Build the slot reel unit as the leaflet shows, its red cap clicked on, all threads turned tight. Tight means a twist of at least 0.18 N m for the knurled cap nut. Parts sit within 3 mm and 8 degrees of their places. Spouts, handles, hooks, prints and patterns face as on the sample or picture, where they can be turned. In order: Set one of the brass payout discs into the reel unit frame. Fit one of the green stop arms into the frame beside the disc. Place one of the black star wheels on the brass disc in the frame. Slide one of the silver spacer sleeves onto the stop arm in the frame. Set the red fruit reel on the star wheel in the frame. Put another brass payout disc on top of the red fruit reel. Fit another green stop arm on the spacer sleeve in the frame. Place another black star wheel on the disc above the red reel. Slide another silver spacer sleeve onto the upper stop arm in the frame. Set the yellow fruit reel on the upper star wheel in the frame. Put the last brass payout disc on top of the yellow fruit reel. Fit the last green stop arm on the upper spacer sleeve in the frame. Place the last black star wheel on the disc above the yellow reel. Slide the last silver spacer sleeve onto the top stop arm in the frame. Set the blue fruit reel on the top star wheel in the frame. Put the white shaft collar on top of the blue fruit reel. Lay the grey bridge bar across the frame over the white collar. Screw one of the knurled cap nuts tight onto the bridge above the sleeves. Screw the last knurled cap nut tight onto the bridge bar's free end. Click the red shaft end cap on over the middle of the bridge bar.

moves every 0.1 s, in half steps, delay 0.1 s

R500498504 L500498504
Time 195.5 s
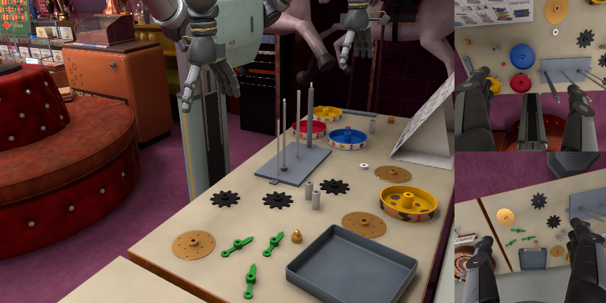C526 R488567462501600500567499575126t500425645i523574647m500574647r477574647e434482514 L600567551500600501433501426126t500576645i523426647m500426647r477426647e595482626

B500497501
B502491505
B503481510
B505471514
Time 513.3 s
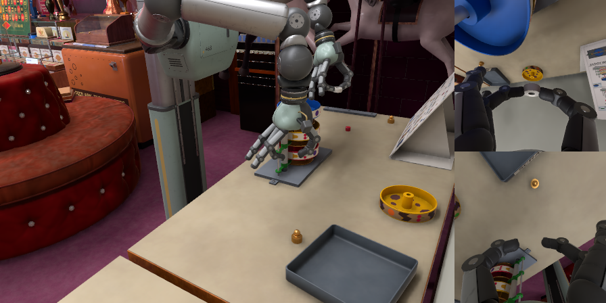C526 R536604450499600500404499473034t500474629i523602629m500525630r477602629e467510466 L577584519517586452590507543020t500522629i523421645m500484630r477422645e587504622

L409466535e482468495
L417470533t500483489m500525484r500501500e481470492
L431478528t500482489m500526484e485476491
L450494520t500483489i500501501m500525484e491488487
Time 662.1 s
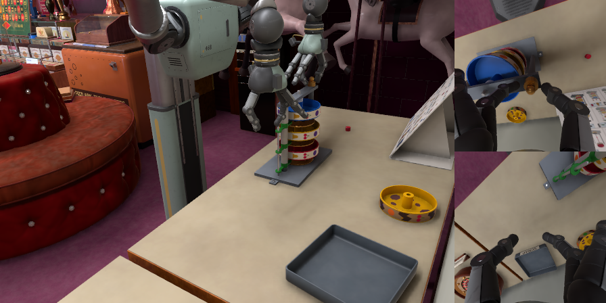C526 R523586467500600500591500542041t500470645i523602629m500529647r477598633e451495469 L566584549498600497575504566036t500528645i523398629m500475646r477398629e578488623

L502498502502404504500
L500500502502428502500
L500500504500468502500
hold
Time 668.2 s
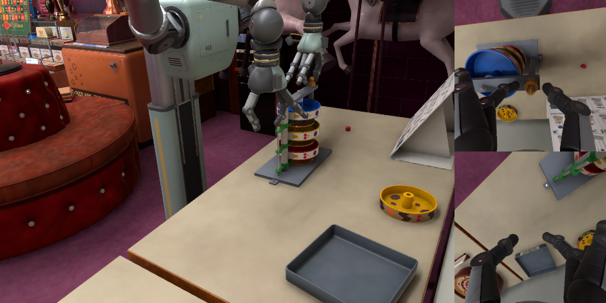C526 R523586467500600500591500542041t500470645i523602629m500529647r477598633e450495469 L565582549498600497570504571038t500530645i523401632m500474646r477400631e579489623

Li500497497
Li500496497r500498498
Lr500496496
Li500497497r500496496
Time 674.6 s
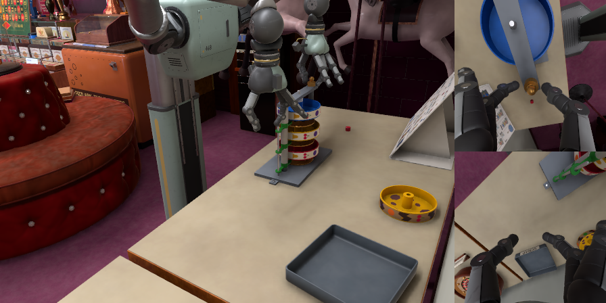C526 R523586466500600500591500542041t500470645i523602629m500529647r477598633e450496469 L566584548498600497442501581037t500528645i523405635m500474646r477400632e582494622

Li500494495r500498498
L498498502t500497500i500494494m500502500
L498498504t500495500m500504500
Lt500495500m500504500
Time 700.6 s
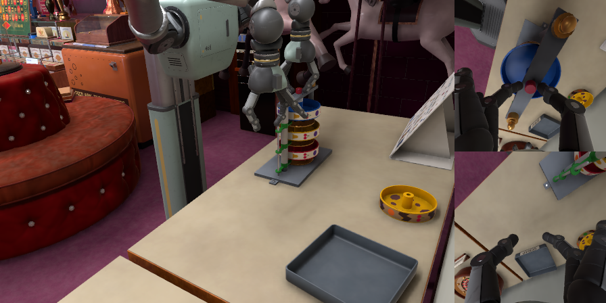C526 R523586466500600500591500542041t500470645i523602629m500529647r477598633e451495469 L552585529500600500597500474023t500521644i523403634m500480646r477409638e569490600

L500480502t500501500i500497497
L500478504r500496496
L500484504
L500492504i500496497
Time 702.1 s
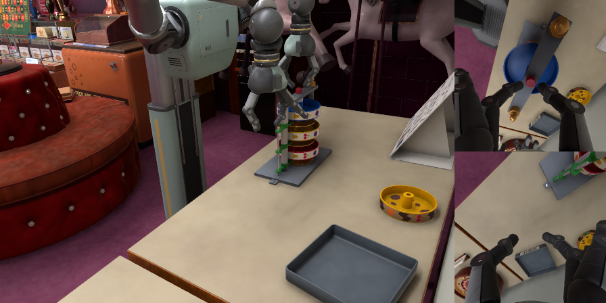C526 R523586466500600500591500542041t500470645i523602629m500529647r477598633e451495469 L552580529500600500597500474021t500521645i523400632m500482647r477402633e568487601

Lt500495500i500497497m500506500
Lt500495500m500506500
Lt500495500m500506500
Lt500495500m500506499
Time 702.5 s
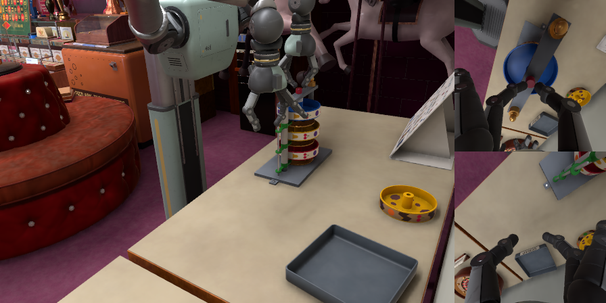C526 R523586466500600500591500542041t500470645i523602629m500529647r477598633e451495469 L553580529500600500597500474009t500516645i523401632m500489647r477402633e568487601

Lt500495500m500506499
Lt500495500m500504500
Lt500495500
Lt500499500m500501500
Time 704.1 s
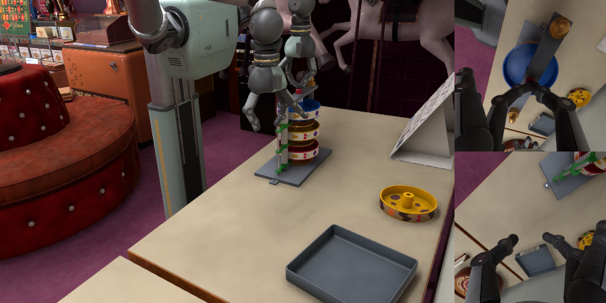C526 R523586467500600500591500542041t500470645i523602629m500529647r477598633e451495469 L553581529500600499597500475000t500508644i523407637m500498645r477410639e568488601

L498472504t500511500i500491493m500487501r500490493
L498446504t500519501i500490492m500477502r500488491
L498428506
L498416504e459448513
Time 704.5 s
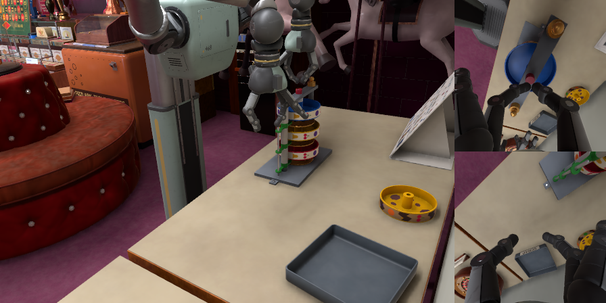C526 R523586466500600500591500542041t500470645i523602629m500529647r477598633e451495469 L553575529500600500597500474008t500515644i523401632m500489645r477402633e567485602

L498418502e449442512
L498428504e457458508
L500446504
L502462502
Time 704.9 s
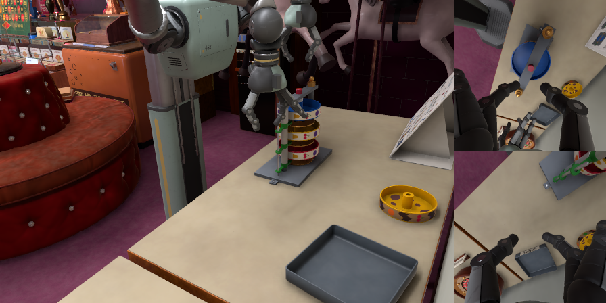C526 R522586467500600500591500542041t500470645i523602629m500529647r477598633e451495469 L552558529500600500597500475034t500527645i523397629m500475647r477397629e558474606

L502478504
L500490504
hold
hold
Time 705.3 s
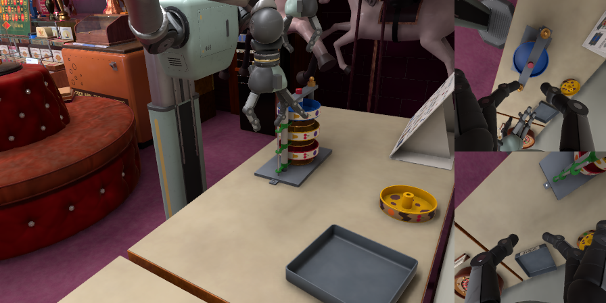C526 R523586466500600500591500542041t500470645i523602629m500529647r477598633e451495469 L553553529499600500597500475035t500527645i523397629m500475647r477397629e556472607

hold
hold
hold
hold
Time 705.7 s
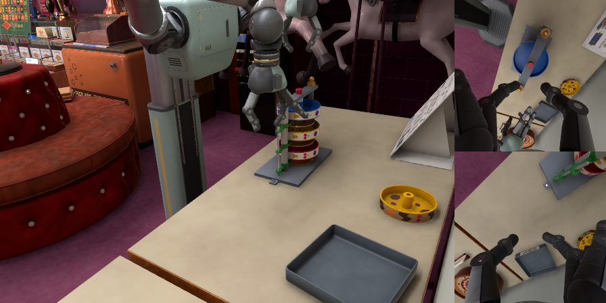C526 R523586466500600500591500542041t500470645i523602629m500529647r477598633e451495469 L552553529500600500597500475035t500527645i523397629m500475647r477397629e555472607

hold
hold
hold
hold
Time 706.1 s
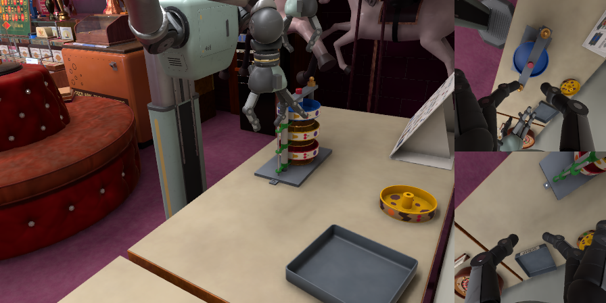C526 R523586466500600500591500542041t500470645i523602629m500529647r477598633e451495469 L552553529500600500597500475035t500527645i523397629m500475647r477397629e555472607

done
